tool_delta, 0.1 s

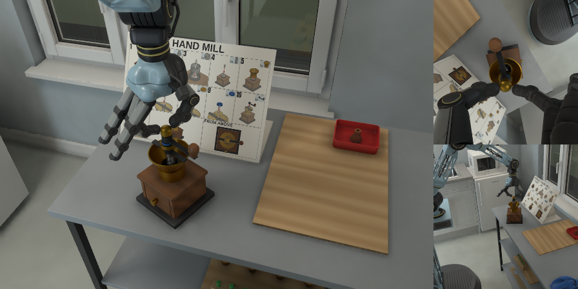R -126 543 674, 0 100 0, -83 0 -55, 22, tips 0 -24 158, 30 124 157, 0 22 160, -30 123 159. Base. Camera 769, -2 66 75, 100 3 0

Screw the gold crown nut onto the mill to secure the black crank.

R501500500500500451494t500504500i500500500m500496500r500501499
